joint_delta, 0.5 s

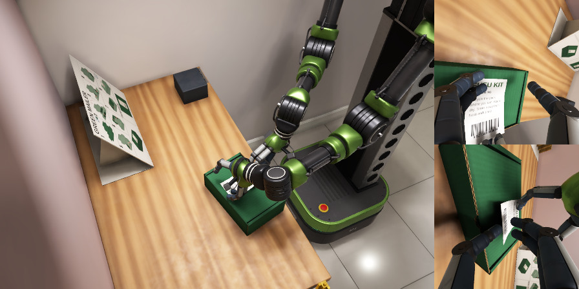R joints -42 22 79 -7 -88 27, 600 165 110, 79 21 -57, 55 15 82, 14, tips 0 -16 145, 12 15 147, -12 15 147. L joints 11 28 65 70 -78 87, 710 174 113, 32 -42 -85, 22 -84 50, 71, tips 0 45 146, 12 -45 147, -12 -41 147. Torso joints 658. Base. Camera 989 781 1158, -24 -57 -79, -91 40 -1

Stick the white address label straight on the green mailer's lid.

R528592402538436502501t500500500i500500500m500500500 L503501480508502480518t500501500i500501500m500464495 B500500500
